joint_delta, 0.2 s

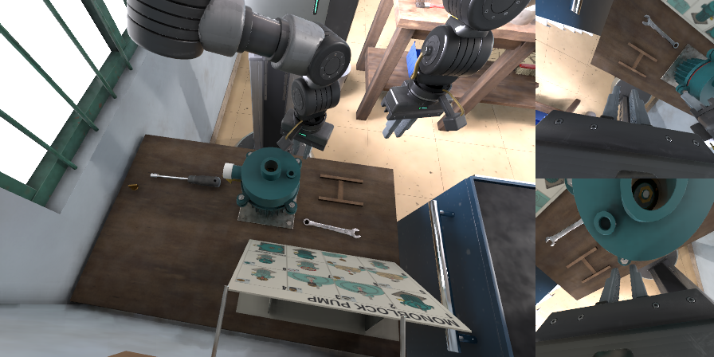R joints 106 -10 -109 102 -65 11 49, 404 57 185, 0 0 -100, -44 -90 0, 18. L joints 126 38 -120 133 -67 17 8, 407 258 281, 0 0 -100, 12 -99 0, 18. Torso joints 784. Base. Camera 770 -37 758, -45 1 -89, -1 100 1

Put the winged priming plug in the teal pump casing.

R530529525525495539466512 L500499500500500500501500 B500500500
